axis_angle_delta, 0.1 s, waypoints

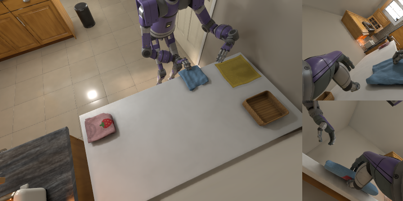R 426 5 819, 98 -2 -21, 21 0 98, 31, tips 15 25 124, 21 70 125, 4 73 125, -12 71 121. L 518 188 932, 38 -55 -74, -42 61 -67, 48, tips 15 -15 125, 21 -78 125, 4 -78 125, -12 -79 122. Base. Camera 1088 -532 1833, -46 11 -88, 39 92 -9

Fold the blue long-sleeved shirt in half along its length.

right position: 0.0 0.0 -0.1; rotation: -0.49 -0.15 0.86 0.5; gripper: 0.3; thumb: 0.2 2.6 -0.8; index: 0.0 -1.5 -0.4; middle: 0.0 -0.8 -0.2; ring: 0.0 -0.4 0.0
left position: 0.0 -0.1 0.0; rotation: 0.20 0.75 -0.63 0.7; gripper: 4.8; thumb: 0.0 0.0 0.0; index: 0.0 0.0 0.0; middle: 0.0 0.0 0.0; ring: 0.0 0.0 0.0
base: 0.1 0.0 0.0
